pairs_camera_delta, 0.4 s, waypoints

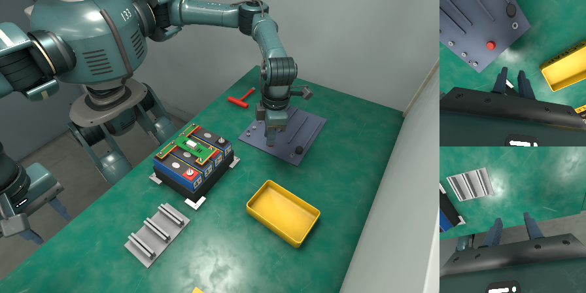R -317 148 471, 4 68 73, -59 61 -53, 46. L 141 -26 717, 3 68 74, 2 73 -68, 23. Base. Camera 1425, -4 -68 -73

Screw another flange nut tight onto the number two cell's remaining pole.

R: position x=+0 y=+0 z=+0 | L: position x=+85 y=+24 z=+46 rotation rx=-0.8 ry=-16.4 rz=-18.7
